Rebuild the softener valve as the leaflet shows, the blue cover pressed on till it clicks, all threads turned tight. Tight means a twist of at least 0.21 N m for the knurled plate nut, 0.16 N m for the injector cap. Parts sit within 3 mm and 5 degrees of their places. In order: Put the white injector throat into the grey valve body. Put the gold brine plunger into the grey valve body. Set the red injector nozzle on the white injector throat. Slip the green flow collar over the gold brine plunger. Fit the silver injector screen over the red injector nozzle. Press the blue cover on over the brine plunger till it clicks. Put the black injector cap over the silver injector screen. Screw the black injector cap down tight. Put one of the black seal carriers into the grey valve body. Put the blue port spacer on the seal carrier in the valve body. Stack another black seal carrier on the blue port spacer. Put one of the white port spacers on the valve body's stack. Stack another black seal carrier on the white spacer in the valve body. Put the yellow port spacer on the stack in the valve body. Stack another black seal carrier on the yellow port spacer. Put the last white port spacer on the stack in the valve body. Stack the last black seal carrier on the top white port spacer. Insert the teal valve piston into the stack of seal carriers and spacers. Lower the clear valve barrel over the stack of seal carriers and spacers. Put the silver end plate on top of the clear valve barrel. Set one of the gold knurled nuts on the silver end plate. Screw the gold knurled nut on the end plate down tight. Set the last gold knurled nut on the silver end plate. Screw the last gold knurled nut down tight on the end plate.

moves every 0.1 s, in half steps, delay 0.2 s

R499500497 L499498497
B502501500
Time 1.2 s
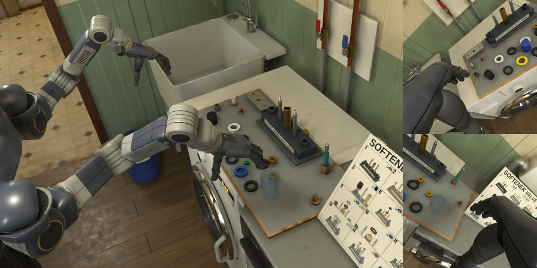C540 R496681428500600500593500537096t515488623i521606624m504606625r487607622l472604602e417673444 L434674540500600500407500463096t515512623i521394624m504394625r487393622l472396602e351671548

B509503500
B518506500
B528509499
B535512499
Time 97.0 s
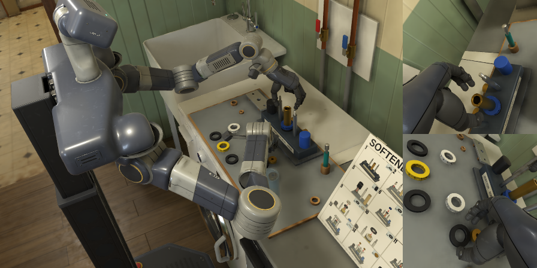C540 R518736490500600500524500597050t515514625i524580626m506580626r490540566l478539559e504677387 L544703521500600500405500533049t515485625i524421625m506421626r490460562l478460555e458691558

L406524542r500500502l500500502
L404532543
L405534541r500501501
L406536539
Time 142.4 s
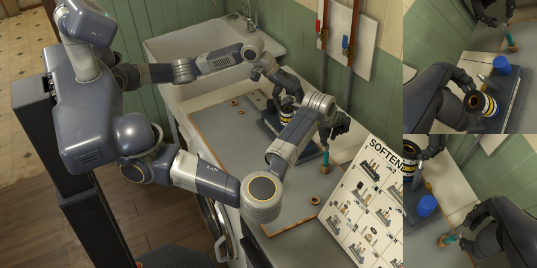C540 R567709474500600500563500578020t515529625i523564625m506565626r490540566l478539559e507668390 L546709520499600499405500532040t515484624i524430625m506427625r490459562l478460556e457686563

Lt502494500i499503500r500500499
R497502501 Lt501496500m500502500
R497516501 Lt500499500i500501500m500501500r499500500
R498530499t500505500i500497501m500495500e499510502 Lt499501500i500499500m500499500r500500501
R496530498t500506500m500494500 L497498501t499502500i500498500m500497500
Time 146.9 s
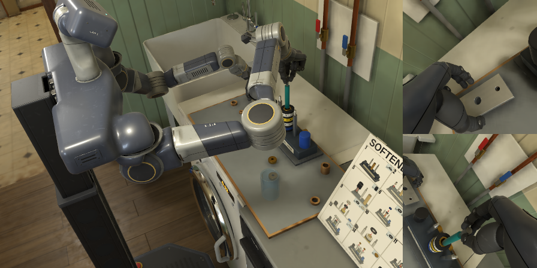C540 R545680521500600500563500578002t516538624i524557626m506554625r490543556l478542551e514646424 L526734579500600500407500463062t515492624i524415626m507415626r490460566l479461560e426704575

R498498499
R498498499503500499500
R496498498507500499500m500498500
R497500496507500499500
R497502496
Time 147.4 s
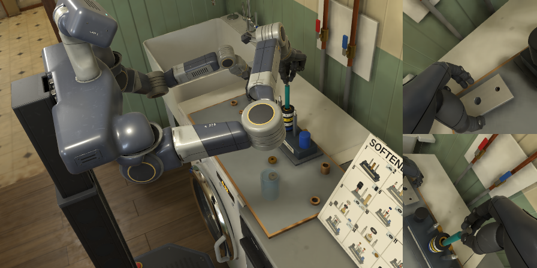C540 R545680521500600501563499578002t516538624i524557626m506554625r490543556l478542551e514646424 L526734579500600500407500463062t515492624i524415626m507415626r490460566l479461560e426704575

R497506496
R499508497
R498510499
R498512499
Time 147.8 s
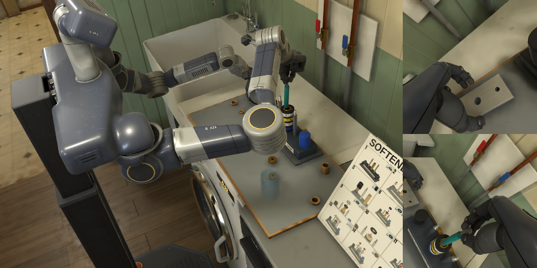C540 R545681520501600504563496578002t516538624i524557626m506554626r490543556l478542551e514648422 L526734579500600500407500463062t515492624i524415626m507415626r490460566l479461560e426704575

R496512498
R497512496 L499500497
hold
hold
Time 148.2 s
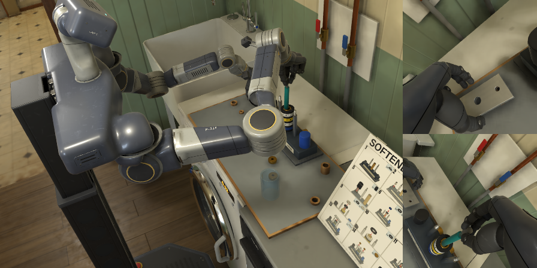C540 R545682521501600505563496578002t515538624i524557626m506554626r490543556l478542551e515649422 L526734579500600500407500463062t515492624i524415626m507415626r490460566l479461560e426704575

hold
R496494498
R496484498
hold
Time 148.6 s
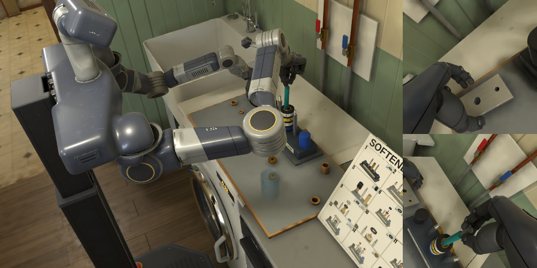C540 R545683521501600504563496578002t515538624i524557626m506553625r490543556l478542551e515649422 L526734579500600500407500463062t515492624i524415626m507415626r490460566l479461560e426704575

R497492496
R497496496
hold
hold
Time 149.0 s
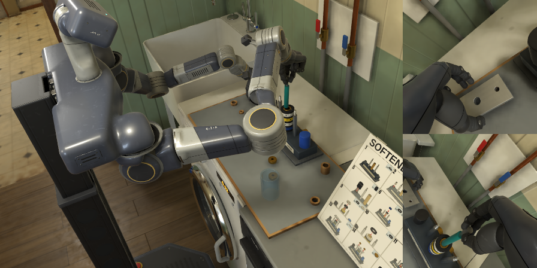C540 R545681521501600504563496578002t515538624i524558626m506553626r490543556l478542551e514648422 L526734579500600500407500463062t515492624i524415626m507415626r490460566l479461560e426704575

R499498497502500496500
R502498496505500496500
R500504496e500500496
R499508497
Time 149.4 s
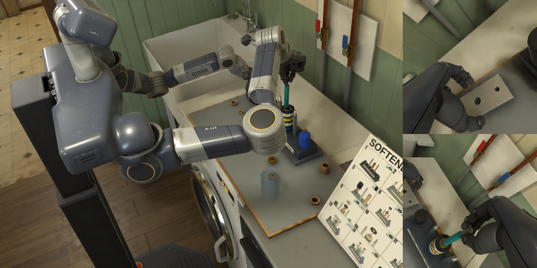C540 R545681520501600504563496578002t515538624i524558626m506553626r490543556l478542551e514648422 L526734579500600500407500463062t515492624i524415626m507415626r490460566l479461560e426704575

R499508497
R499510497
R499512497
R497510496
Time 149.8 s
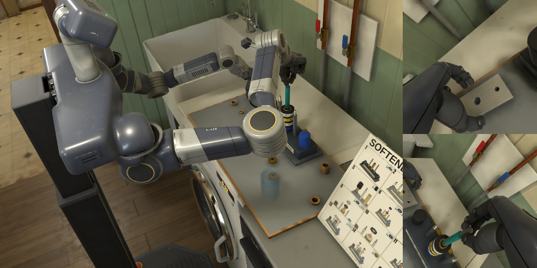C540 R545682520503600506563494578002t515538624i524558626m506553626r490543556l478542551e514648420 L526734579500600500407500463062t515492624i524415626m507415626r490460566l479461560e426704575

R496506498
hold
hold
hold
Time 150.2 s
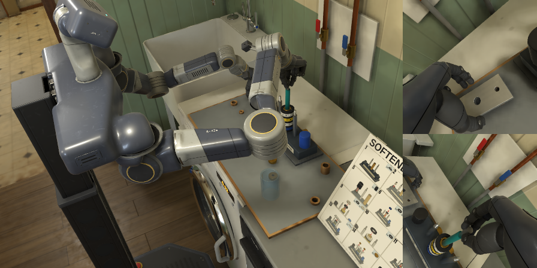C540 R546684520503600506563494578002t515538624i524558626m506553626r490543556l478542551e515650420 L526734579500600500407500463062t515492624i524415626m507415626r490460566l479461560e426704575

R499520497
R499542497
R499560497e503528499
R498566499501500498500e502532496
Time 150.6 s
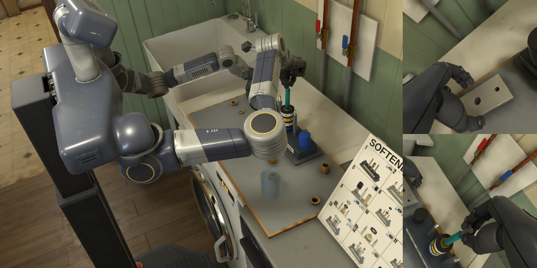C540 R545686520503600506563494578002t515538624i524558626m506553626r490543556l478542551e515651420 L526734579500600500407500463062t515492624i524415626m507415626r490460566l479461560e426704575

R496562498e502532496
R499550497t502508498i499493498e500528500
R501528498t501503499i499498499m500500499e500514500
Rt500499500i500501500m500501500e500506500
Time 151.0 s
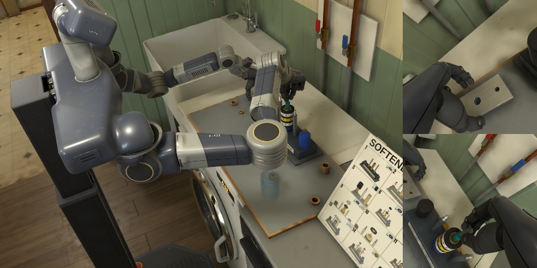C540 R545700520503600506563493578002t515538624i524557626m506553626r490543556l478542551e515657419 L526734579500600500407500463062t515492624i524415626m507415626r490460566l479461560e426704574

Rt500498500i500503500m500503500
R498494499t500497500i500503500m500504501
R498474499t500497499i499504499m500505500
R495454493500498500500i499502500m500505500r500499502l500499501
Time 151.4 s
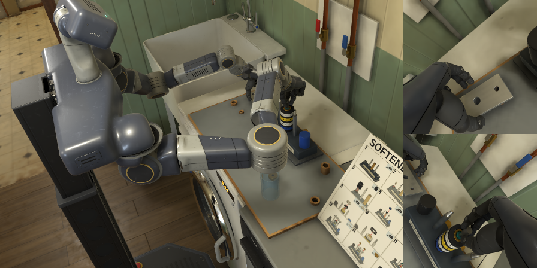C540 R546704520503600506562493578006t515535625i524559626m506554625r490543556l478542551e515659418 L526734579500600500407500463062t515492624i524415626m507415626r490460566l479461560e426704575

R484460465498490499500t500490500i500509500m500512500r500497503l501497503
R471480433497482501500t500482500i500516500m500519500r500498506l500499504e494498438
R466506413497478501500t500476500i500523499m500525500r500499504l500499503e487512412
R464524405497476501500t500482500l500501504e479524406
